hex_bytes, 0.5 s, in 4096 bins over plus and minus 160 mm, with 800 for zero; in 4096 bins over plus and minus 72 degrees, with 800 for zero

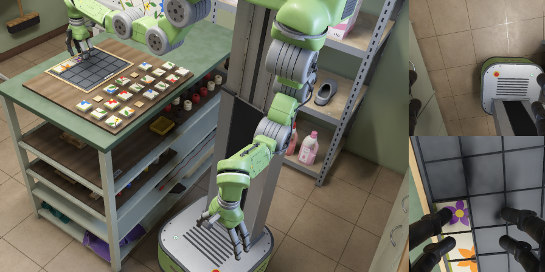R -455 967 1587, -1 100 1, 78 1 -62, 52, tips 18 -34 146, 18 34 146, -18 34 146, -18 -33 146. L 133 983 701, 0 100 0, -72 0 69, 126, tips 18 74 147, 18 -74 147, -18 -74 147, -18 74 147. Base. Camera 1034, 5 66 75, 100 -8 0

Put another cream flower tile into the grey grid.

771E1D7F68037FDBBA96A8008008008008008008008008008008008008017F6803800800800000800800800800800800800800800800800800800800800
